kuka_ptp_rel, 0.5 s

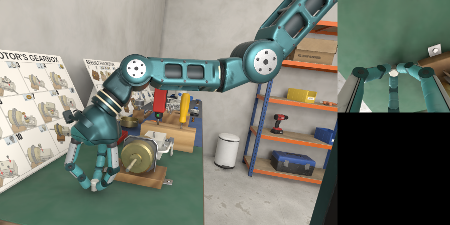R joints -14 26 59 19 -49 150, 566 145 825, 0 1 -100, -82 -58 0, 15, tips 0 -15 152, 14 8 152, -14 8 152. Torso joints 768. Camera 408 562 1077, 5 -98 -20, -99 -7 13

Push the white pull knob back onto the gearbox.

PTP_REL {A1 0.18, A2 -1.01, A3 5.00, A4 -0.90, A5 -3.82, A6 1.41}
GRIP(0.0)
SET_thumb({thumb_x 0.0, thumb_y 13.5, thumb_z -8.1})
SET_index({index_x -17.2, index_y -9.6, index_z -12.6})
SET_middle({middle_x 17.4, middle_y -9.7, middle_z -12.7})
